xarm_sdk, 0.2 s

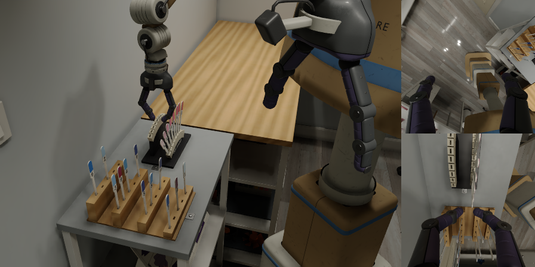R 280 -468 187, 1 2 -100, -71 71 1, 18, tips 0 -18 146, 0 17 146. L 369 177 537, 0 0 -100, 0 -100 0, 126, tips 0 75 146, 0 -74 147. Base. Camera 672 441 770, -43 -72 -54, -87 50 2
right.set_servo_cartesian([279.6, -467.6, 186.9, 179.5, 1.1, -135.0])
right.set_gripper_position(125)
right.move_thumb(0.0, -17.7, 145.6)
right.move_index(0.0, 17.4, 146.2)
left.set_servo_cartesian([369.1, 177.5, 536.7, -179.9, 0.1, 0.0])
left.set_gripper_position(850)
left.move_thumb(0.0, 74.5, 146.0)
left.move_index(0.0, -74.0, 146.6)
base.move(0.0, 0.0, 0.0)

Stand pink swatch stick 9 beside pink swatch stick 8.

right.set_servo_cartesian([322.9, -431.3, 188.7, 179.4, -2.5, -135.1])
right.set_gripper_position(123)
right.move_thumb(0.0, -17.8, 145.6)
right.move_index(0.0, 17.5, 146.1)
left.set_servo_cartesian([369.0, 177.7, 536.1, -180.0, 0.1, 0.0])
base.move(0.1, 0.0, 0.0)
